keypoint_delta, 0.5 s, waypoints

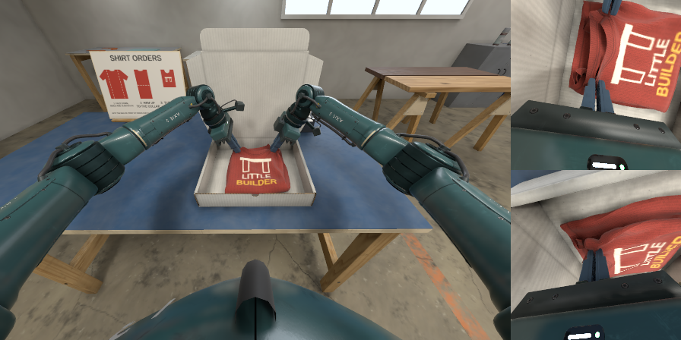R 68 357 517, -41 91 12, 1 13 -99, 3. L -67 356 513, 41 90 11, 0 12 -99, 5. Base. Head 0 42. Camera 424, 0 67 74, 100 0 0

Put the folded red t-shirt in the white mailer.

R500521502500499498500499507 L501520502500499505500500496 B500500500
